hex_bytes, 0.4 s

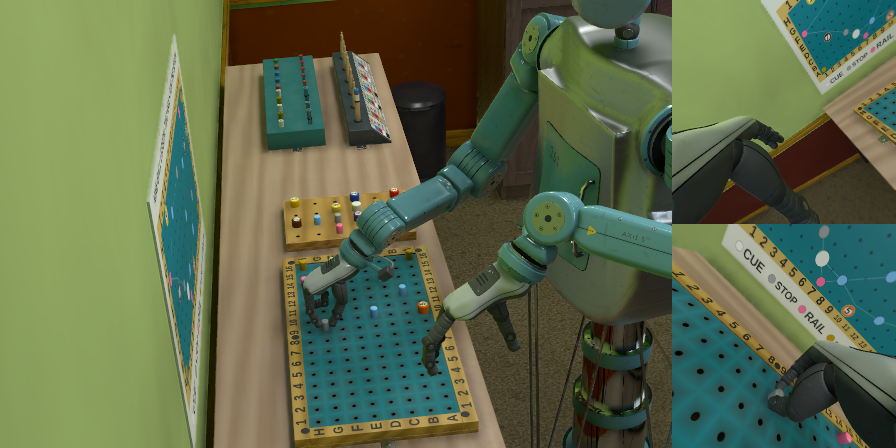R -96 1142 1584, -6 100 0, -99 -6 -8, 4, tips 15 32 124, 16 57 126, 7 45 64. L 127 861 1104, 0 100 0, 97 0 25, 96, tips 15 12 123, 21 -106 124, 4 -106 125. Base. Camera 1189, -3 51 86, 100 6 0

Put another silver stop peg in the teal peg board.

8027FC824800800800FFF7FB7AC8137FA849814800800800800800800800800800000800800800800800800800800800800800800
